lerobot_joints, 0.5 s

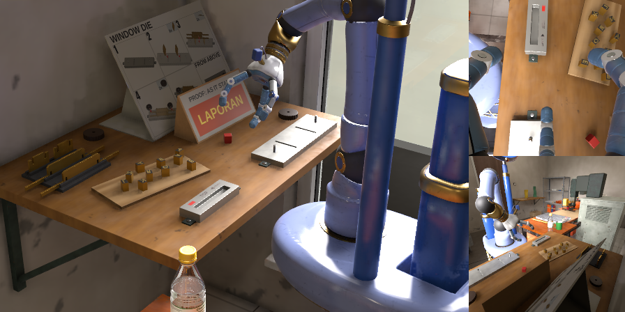R joints 30 1 5 118 39 87 -17, 360 32 160, -4 71 -71, 94 -22 -27, 107, tips 0 -64 147, 52 30 147, -52 30 147. Torso joints 366. Base. Camera -690 1370 911, 56 -69 -45, -77 -64 2
{"j1.pos": 30.0, "j2.pos": 0.6, "j3.pos": 4.8, "j4.pos": 118.3, "j5.pos": 38.6, "j6.pos": 87.0, "j7.pos": -16.9, "grip.pos": 75, "thumb_x.pos": 0.0, "thumb_y.pos": -64.3, "thumb_z.pos": 147.0, "index_x.pos": 52.2, "index_y.pos": 30.1, "index_z.pos": 147.0, "middle_x.pos": -52.2, "middle_y.pos": 30.1, "middle_z.pos": 147.0, "t1.pos": 366.5, "forward.pos": 0.0, "left.pos": 0.0, "turn_left.pos": 0.0}

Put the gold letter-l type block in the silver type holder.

{"j1.pos": 8.1, "j2.pos": 19.9, "j3.pos": 15.0, "j4.pos": 88.7, "j5.pos": 12.8, "j6.pos": 94.3, "j7.pos": 29.0, "grip.pos": 50, "thumb_x.pos": 0.0, "thumb_y.pos": -49.6, "thumb_z.pos": 147.0, "index_x.pos": 34.2, "index_y.pos": 19.6, "index_z.pos": 147.0, "middle_x.pos": -34.2, "middle_y.pos": 19.5, "middle_z.pos": 147.0, "t1.pos": 366.5, "forward.pos": 0.0, "left.pos": 0.0, "turn_left.pos": 0.0}
